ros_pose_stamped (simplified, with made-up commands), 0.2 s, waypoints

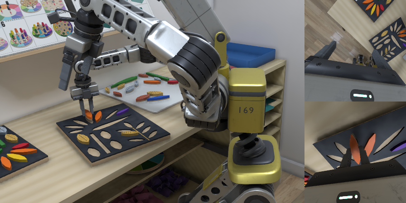R 583 -169 55, 0 0 -100, -79 -62 0, 24. L 365 319 386, 40 -2 -91, -5 -100 0, 110. Base. Camera -46 1120 668, 24 -89 -38, -97 -23 -7
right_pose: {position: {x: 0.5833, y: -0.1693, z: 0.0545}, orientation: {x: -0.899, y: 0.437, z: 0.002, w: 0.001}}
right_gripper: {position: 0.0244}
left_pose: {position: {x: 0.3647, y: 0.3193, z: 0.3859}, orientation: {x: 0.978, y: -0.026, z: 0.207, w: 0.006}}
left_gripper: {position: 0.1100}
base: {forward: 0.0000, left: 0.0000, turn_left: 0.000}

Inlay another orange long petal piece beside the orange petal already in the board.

right_pose: {position: {x: 0.5824, y: -0.1703, z: 0.0455}, orientation: {x: -0.899, y: 0.437, z: -0.004, w: -0.001}}
right_gripper: {position: 0.0154}
